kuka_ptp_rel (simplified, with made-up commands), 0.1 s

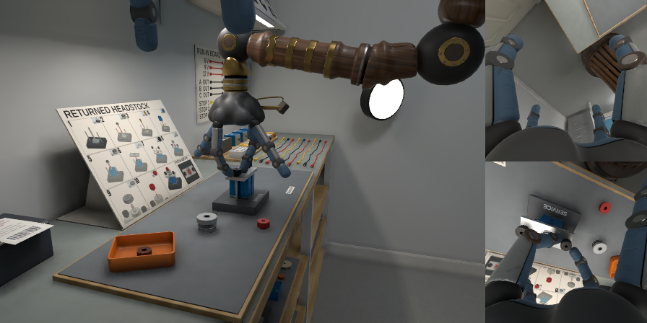R joints 7 2 5 99 0 -100 -67, 540 -342 122, 0 0 -100, 58 82 -1, 27, tips 0 -23 179, 144 0 159, 0 24 178, -145 0 159. L joints -66 62 96 120 -63 -99 37, 559 205 368, 0 0 -100, 0 -100 0, 195, tips 0 110 179, 110 0 179, 0 -110 179, -110 0 179. Torso joints 681. Base. Camera 412 435 322, 14 -96 -23, -99 -15 0

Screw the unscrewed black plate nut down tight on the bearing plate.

R: GRIP(19.4)
R: SET_thumb({thumb_x 0.0, thumb_y 2.0, thumb_z 0.0})
R: SET_middle({middle_x 0.0, middle_y -2.0, middle_z 0.0})
